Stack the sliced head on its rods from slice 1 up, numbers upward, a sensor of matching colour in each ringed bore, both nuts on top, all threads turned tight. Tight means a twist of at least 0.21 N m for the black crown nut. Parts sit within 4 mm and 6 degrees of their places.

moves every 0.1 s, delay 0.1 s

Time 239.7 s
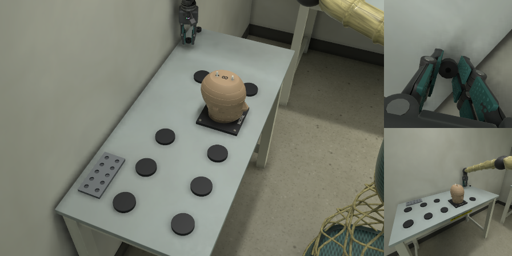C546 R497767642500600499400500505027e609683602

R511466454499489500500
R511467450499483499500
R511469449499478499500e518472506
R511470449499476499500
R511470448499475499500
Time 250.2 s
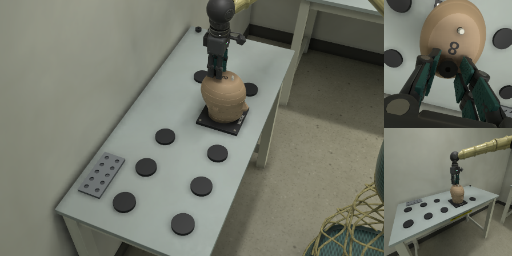C546 R522727537501600499484499401034e621650602

R500500499500449500500
R500500499500457500500
R501500500501477500500
hold
hold
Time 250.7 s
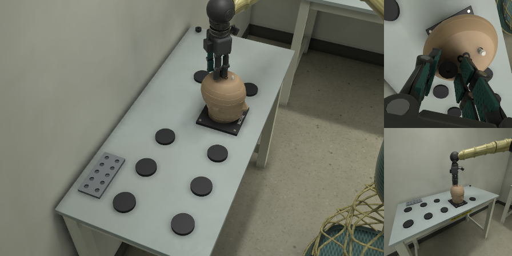C546 R522727537501600500543500410034e620654603

hold
R500500499500500500466
hold
hold
hold
R500500499500509500500
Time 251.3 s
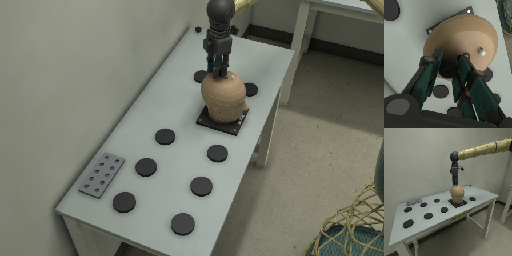C546 R522727537501600500542500409027e620654603

R500500499500529500500
R500500499500544500500
R500500499500549500500
R500500500500550500500
R500500500500551500500
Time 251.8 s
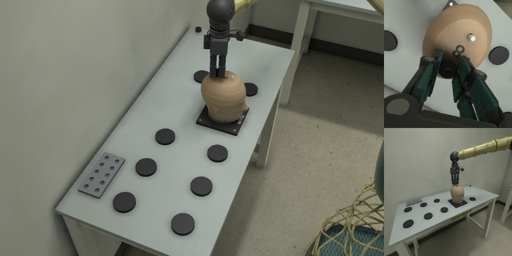C546 R522727537501600500486500401027e621650602

R500500500500551500500
R500500500500550500500
R500500499500550500500
R500500499500551500500
R500500499500550500500
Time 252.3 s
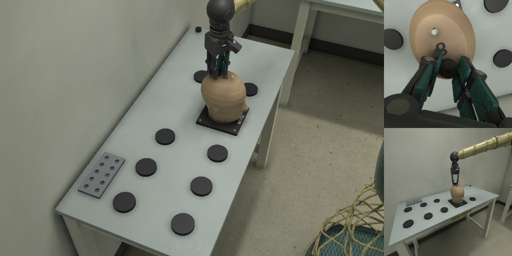C546 R522727537501600500410501457027e621643599

R500500499500550500500
R500500499500551500500
R500500499500552500500
R500500499500552500500
R500500499500552500500
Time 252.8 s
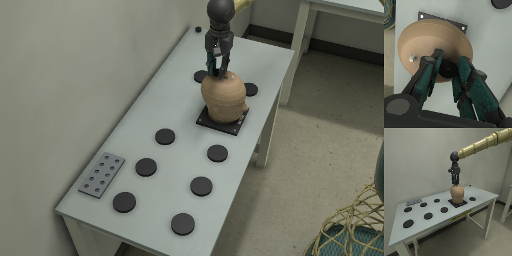C546 R522727537501600499420501559027e621633593

R500500499501553500500
R500500499500553500500
R500500499500553500500
R500500499500553500500
R500500499500553500500e498476477
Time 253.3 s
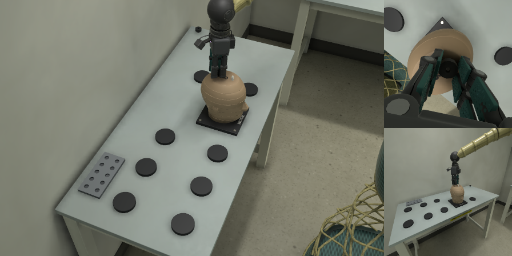C546 R522727537500600499498501600027e621625587

R500500499500553500500
R500500499500553499500
R500500499500553499500
R500500499500553500500
R500500499500553500500
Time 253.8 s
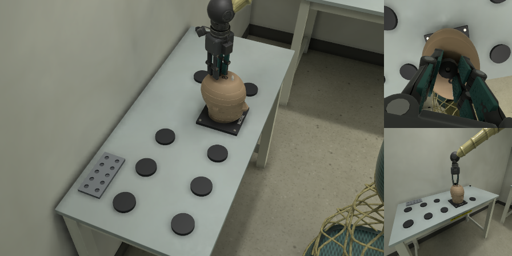C546 R522727536500600499590500544027e620610571

R499500499500552500500e494477464
R499500499500552499500
R499500499501553499500
R499500499501553499500
R499500499501552499500
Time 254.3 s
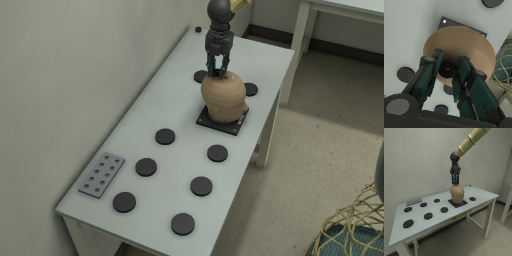C546 R522727536500600499585499447027e617598551

R499500499501537500500
R499499499501515500500
hold
hold
R499499499500499500510
